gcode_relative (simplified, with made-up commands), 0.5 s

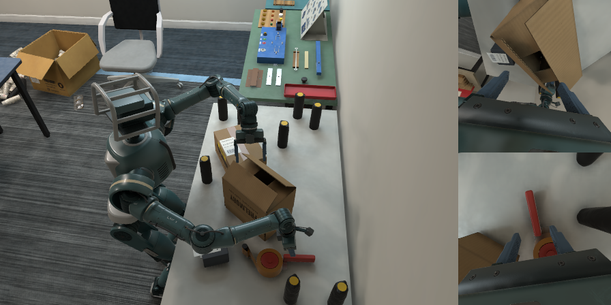R 656 -279 127, 23 1 -97, 0 -100 -1, 59. L 487 -2 343, 5 -50 -87, 100 7 2, 100. Base. Camera 489 -1031 1496, -6 68 -73, 100 5 -4

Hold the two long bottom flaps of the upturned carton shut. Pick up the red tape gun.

T1 G91 G1 X-0.6 Y-0.3 Z-37.2
T2 G91 G1 X-0.1 Y-1.1 Z-22.3
